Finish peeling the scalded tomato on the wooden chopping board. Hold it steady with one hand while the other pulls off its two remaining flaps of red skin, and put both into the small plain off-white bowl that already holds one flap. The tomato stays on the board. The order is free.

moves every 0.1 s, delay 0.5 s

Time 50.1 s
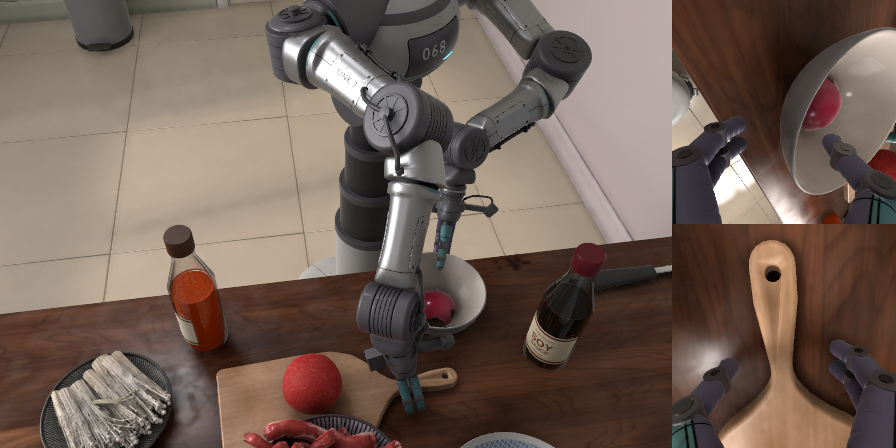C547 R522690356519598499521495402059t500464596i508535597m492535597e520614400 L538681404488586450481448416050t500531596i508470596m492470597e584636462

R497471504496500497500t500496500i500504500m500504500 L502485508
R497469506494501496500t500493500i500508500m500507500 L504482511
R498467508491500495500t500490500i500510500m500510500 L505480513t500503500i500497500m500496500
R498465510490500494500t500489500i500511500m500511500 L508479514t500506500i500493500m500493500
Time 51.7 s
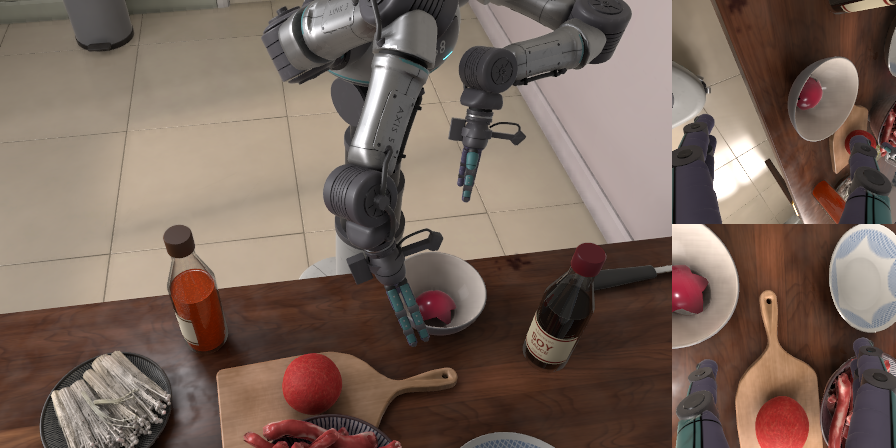C547 R520656362534591475517468407083t500450596i508549597m492549597e519582414 L547658419488586450481448416083t500550596i508450597m492450597e598624471

hold
hold
hold
hold
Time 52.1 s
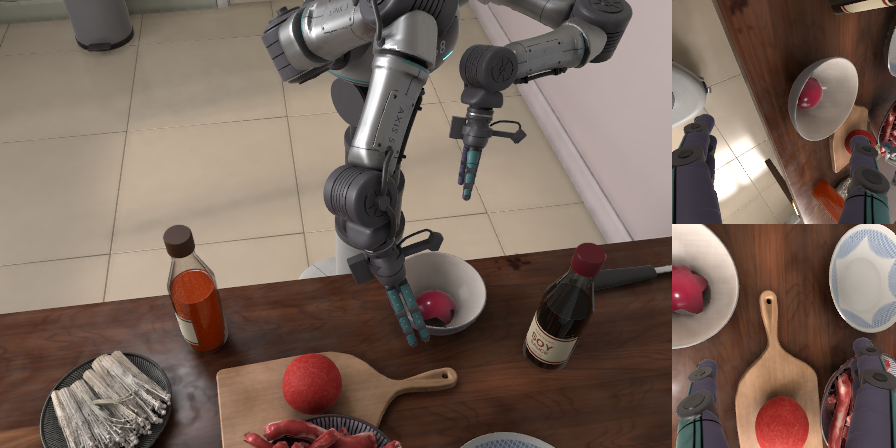C547 R520656362534591475517468407083t500450596i508549597m492549597e519582414 L547658419488586450481448416083t500550596i508451597m492450597e598624471

hold
hold
hold
hold
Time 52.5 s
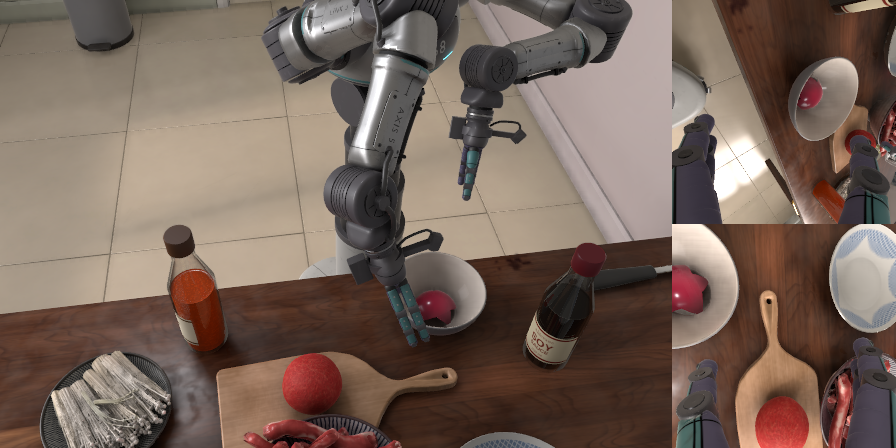C547 R520656362534591475517468407083t500450596i508549597m492549597e519582414 L547658419488586450481448416083t500550596i508451597m492450597e598624471

done
